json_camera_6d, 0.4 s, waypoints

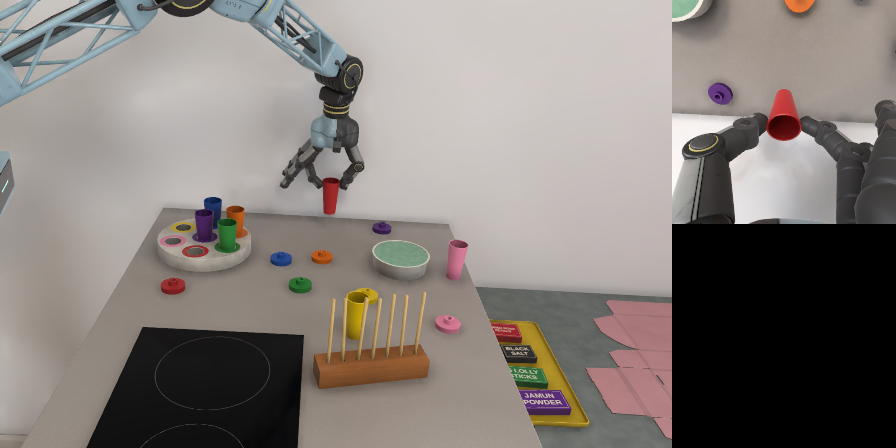R -12 -106 1495, -6 83 55, -100 -5 -4, 37, tips 0 -31 176, 30 112 167, 0 29 178, -30 110 169. Camera 687, 7 -90 -43
{"arm": {"position": [-0.012, -0.106, 1.495], "rotation": [0.006, 0.554, -0.832, -0.998, -0.050, -0.040], "gripper": 0.037, "thumb": [0.000, -0.031, 0.176], "index": [0.030, 0.112, 0.167], "middle": [0.000, 0.029, 0.178], "ring": [-0.030, 0.110, 0.169]}}

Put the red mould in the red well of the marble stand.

{"arm": {"position": [-0.088, -0.112, 1.429], "rotation": [-0.152, 0.534, -0.832, -0.987, -0.128, 0.098], "gripper": 0.022, "thumb": [0.000, -0.023, 0.174], "index": [0.030, 0.099, 0.174], "middle": [0.000, 0.017, 0.175], "ring": [-0.030, 0.104, 0.173]}}
